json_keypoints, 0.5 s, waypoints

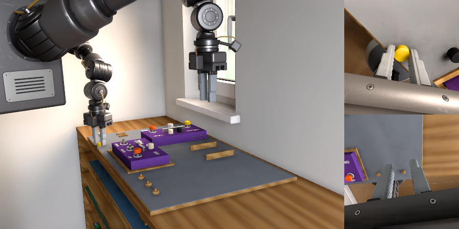R 450 -375 263, 0 0 -100, -13 -99 0, 28. L 399 199 26, 0 0 -100, 39 -92 0, 24. Base. Camera -218 -1070 420, 60 77 -21, 78 -62 -4
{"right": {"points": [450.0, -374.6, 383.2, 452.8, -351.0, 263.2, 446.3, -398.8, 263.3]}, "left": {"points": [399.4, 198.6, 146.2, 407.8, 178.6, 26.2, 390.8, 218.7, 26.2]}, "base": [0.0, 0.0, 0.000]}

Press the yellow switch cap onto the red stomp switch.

{"right": {"points": [450.0, -374.7, 383.2, 452.8, -350.7, 263.2, 446.2, -398.5, 263.2]}, "left": {"points": [399.3, 182.1, 192.4, 403.5, 172.5, 72.4, 395.3, 191.6, 72.4]}, "base": [-0.1, 0.0, -0.001]}
